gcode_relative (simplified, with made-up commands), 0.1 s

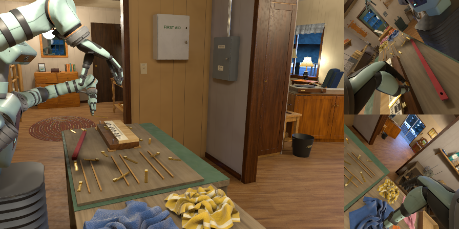R 379 -412 421, 0 0 -100, 100 0 0, 81, tips 13 -10 103, 18 89 104, 3 90 105. L 460 446 141, -4 -1 -100, -11 99 0, 1, tips 12 -29 105, 14 -49 105, 5 -38 52. Base. Camera 258 -1178 506, 39 89 -23, 92 -40 1

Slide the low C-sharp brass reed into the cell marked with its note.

T1 G91 G1 X0.0 Y0.5 Z0.2
T2 G91 G1 X-8.7 Y11.1 Z-16.2 A-0.1 B0.0 C-1.6 S0.0
